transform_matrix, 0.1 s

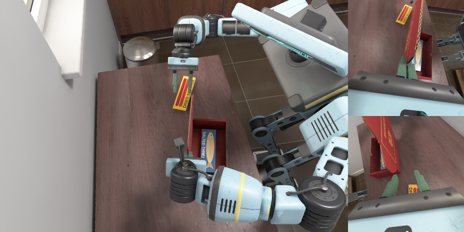R 555 -59 149, 18 70 -69, 97 -24 0, 44. L 580 227 166, -17 -70 -69, -97 24 -1, 2. Base. Camera 631 621 974, -3 -56 -82, -99 14 -6
right matrix: 0.167 0.970 0.177 0.555 0.668 -0.243 0.703 -0.059 0.725 0.001 -0.689 0.149; gripper: 0.044
left matrix: -0.171 -0.971 -0.165 0.580 -0.673 0.238 -0.701 0.227 0.720 -0.009 -0.694 0.166; gripper: 0.002
base: 0.000 0.000 0.000

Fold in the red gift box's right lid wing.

right matrix: 0.167 0.970 0.178 0.554 0.669 -0.244 0.702 -0.057 0.724 0.001 -0.689 0.149
left matrix: -0.172 -0.971 -0.164 0.580 -0.673 0.237 -0.701 0.227 0.720 -0.010 -0.694 0.166; gripper: 0.000
